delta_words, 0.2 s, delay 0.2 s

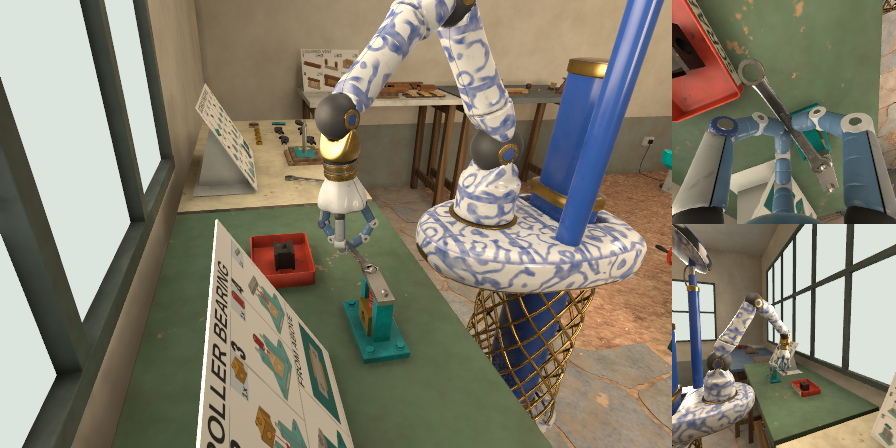R 29 404 680, 9 100 0, 77 -7 -63, 7, tips 0 -8 133, 17 8 133, -6 2 133. Base. Camera 508, 1 46 89, 100 -2 0

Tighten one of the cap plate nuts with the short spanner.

R right 48 up 1 away 12 tipaway 1 cw 31 tipright 1 close 7t500504498i494498496m505499496 B500500500
